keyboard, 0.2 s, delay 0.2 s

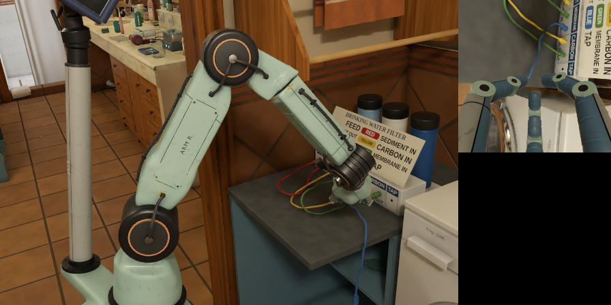R 275 609 1037, 19 70 69, 93 -35 10, 22, tips 0 -19 147, 17 9 147, -15 9 147. Base. Camera 1487, -3 41 91, 100 7 0

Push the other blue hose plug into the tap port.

> d4 f8 w2 e1
